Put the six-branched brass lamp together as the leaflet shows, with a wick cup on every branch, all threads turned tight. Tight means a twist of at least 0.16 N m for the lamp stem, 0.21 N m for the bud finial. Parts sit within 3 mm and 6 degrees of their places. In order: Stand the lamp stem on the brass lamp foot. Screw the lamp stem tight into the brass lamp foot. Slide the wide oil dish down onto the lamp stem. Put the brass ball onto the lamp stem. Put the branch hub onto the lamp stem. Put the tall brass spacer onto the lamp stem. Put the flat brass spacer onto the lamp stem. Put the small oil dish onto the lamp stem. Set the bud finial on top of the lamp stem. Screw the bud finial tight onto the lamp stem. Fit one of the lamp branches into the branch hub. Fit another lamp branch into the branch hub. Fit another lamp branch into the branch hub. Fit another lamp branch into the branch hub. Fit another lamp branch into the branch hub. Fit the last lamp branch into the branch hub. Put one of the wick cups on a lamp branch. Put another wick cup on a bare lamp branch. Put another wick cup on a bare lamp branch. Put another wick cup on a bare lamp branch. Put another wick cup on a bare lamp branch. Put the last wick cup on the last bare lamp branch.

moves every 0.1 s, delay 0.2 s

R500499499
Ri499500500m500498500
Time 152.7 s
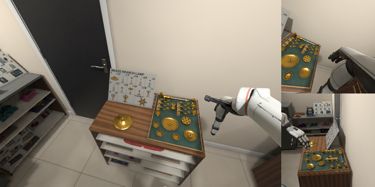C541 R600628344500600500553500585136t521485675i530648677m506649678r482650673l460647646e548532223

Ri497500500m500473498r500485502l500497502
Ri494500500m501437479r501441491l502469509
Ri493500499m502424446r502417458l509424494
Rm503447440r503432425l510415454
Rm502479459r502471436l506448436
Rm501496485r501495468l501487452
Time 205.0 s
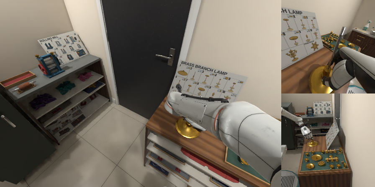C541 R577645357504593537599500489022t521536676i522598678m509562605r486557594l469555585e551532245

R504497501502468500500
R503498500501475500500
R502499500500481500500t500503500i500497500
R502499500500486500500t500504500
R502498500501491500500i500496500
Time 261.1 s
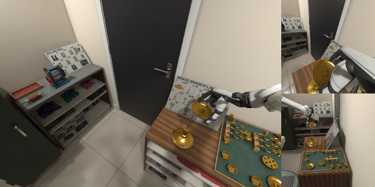C541 R588624358460592502501498600079t522497676i522630678m509564589r486561580l469559572e561533245

R511499499
R505498499
hold
hold
hold
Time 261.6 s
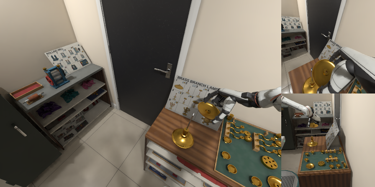C541 R596624358460592502501498600079t522497676i522630678m509564589r486561580l469559572e565534247

R499500500499500497500
R498501500497500494500
R497501500497500493500
R498500501498500493500
R499500501498500494500
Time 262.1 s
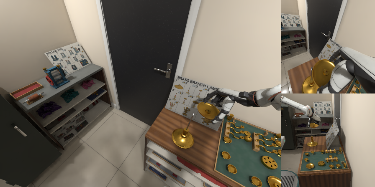C541 R595625358464593500501500600079t522497676i522630678m509564589r486561580l469559572e564533247

R500500500498500495500
R499499499499500497500
R499498499500500498500
hold
hold
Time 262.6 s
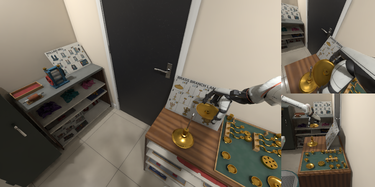C541 R595626358473596497501504600079t522497676i522630678m509564589r486561580l469559572e562533246

hold
R493496498
R484494498
R476495498
R472498498
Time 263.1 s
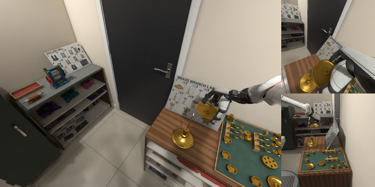C541 R594626358474597497502504600079t522497676i522630678m509564589r486561580l469559572e561533245

R473499498
R476499498501499500500
R483498498
R488498499
R494499499500500500500
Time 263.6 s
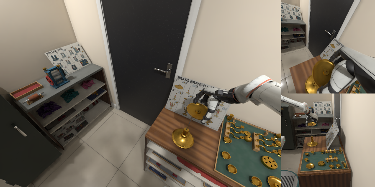C541 R581625358475597497501503600079t522497676i522630678m509564589r486561580l469559572e556532240

R498500499
R500501499
R500502499
R500502499
R500502499
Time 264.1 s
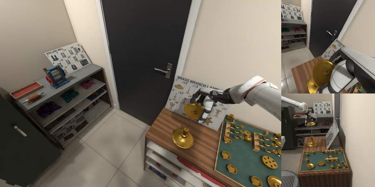C541 R577626358475597497501503600079t522497676i522630678m509564589r486561580l469559572e555532238

R501502499
R500502498
R500501498
hold
hold
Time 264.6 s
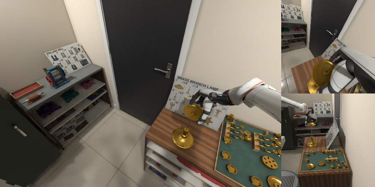C541 R577628358475597497501503600079t522497676i522630678m509564589r486561580l469559572e555532239

R500504499
R500510499
R500516499
R500520499
R501523498
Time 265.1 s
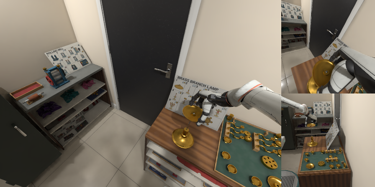C541 R577631358475597497501503600079t522497676i522630678m509564589r486561580l469559572e556532240

R500524498
R500525498
R500525498
R500525498
R500525498
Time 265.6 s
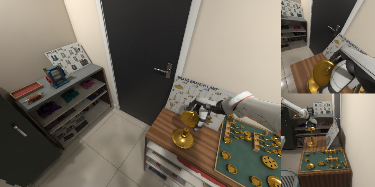C541 R577644358475597497501504600079t522497676i522631678m509564589r486561580l469559572e559533245

R500524498
R500524498
R500522498
R500519498
R500516498
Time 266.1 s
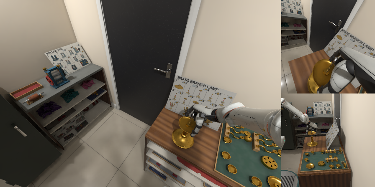C541 R577659358475597497501503600078t522498676i522631678m509564589r486561580l469559572e562534253

R500513498
R499509498
R499506498t501513502i500488501
R500503498t500504501i500496501
R500501498t500499500i500501500
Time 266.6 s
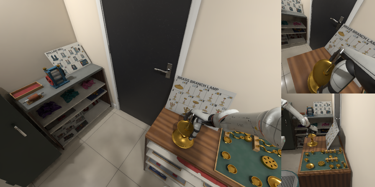C541 R577668358475597497501503600078t522498676i522631678m509564589r486561580l469559572e565536258

Rt500499500
Rt500498500i500501500
Rt500497500i500501500
Rt500495500i500506500m500499503r500499502l500499502
Rt500497500i500507500m500499508r500500505
Rt500499500i500504500m500499508r500498505l501497507
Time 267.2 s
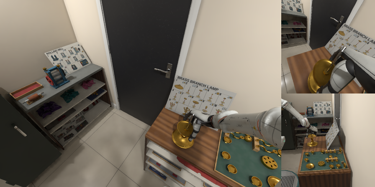C541 R577669358475597497501503600084t521495677i521635678m509564589r486561580l469559572e565536259

Rt500499500i500503500m500500509r500497509l501499504
Rt500496500i500504500m500499508l502497505
R500498499m500499507r500499507l501498504
Rr500500503l501498504
Rr500500502
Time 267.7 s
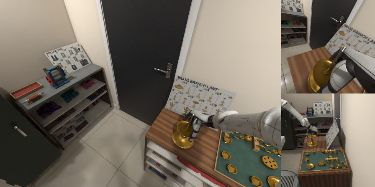C541 R577669358475597497501503600092t521490676i521644677m509562601r486557590l469556579e565536259

Rm500500501r500500501l500501502
hold
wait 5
R502497499
R507494499500501500500
R516492499
